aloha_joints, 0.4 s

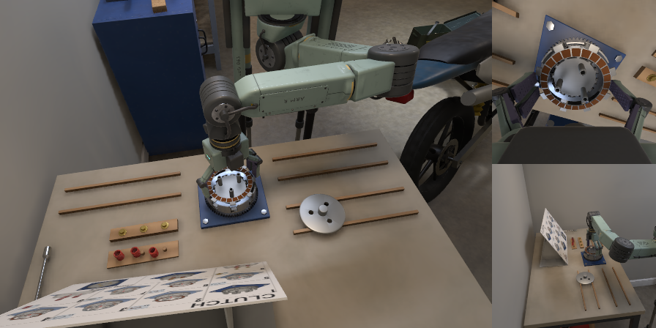R joints -45 106 80 116 71 92 71, 631 -116 70, 1 0 -100, 58 -81 0, 116. Torso joints 618. Base. Camera 1059 -29 661, -63 -7 -77, -7 100 -4
[-0.784, 1.854, 1.390, 2.031, 1.244, 1.600, 1.243, 0.97, 0.618, 0.000, 0.000, 0.000]

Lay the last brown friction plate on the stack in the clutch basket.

[-0.784, 1.846, 1.403, 2.037, 1.256, 1.590, 1.241, 1.00, 0.618, 0.000, 0.000, 0.000]
